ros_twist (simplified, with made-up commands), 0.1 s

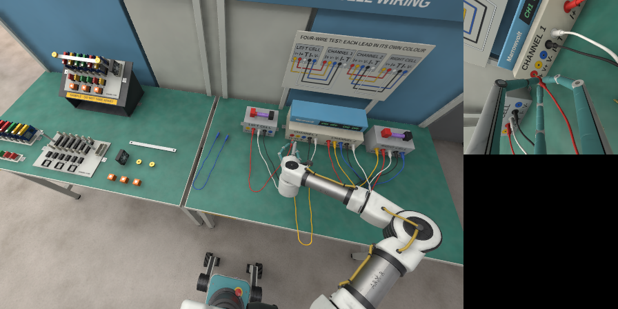R 795 -186 48, 91 -10 -39, -39 5 -92, 10, tips 0 -10 199, 10 5 199, -12 5 199. Base. Camera 230 6 890, 47 10 -88, 20 -98 0

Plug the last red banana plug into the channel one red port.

twist: {linear: {x: 0.018, y: 0.001, z: -0.002}, angular: {x: -0.01, y: -0.04, z: -0.02}}
gripper: {position: 0.000}
thumb: {thumb_x: 0.000, thumb_y: 0.000, thumb_z: 0.000}
index: {index_x: 0.000, index_y: 0.000, index_z: 0.000}
middle: {middle_x: 0.000, middle_y: 0.000, middle_z: 0.000}
cmd_vel: {linear: {x: 0.000, y: 0.000}, angular: {z: 0.00}}
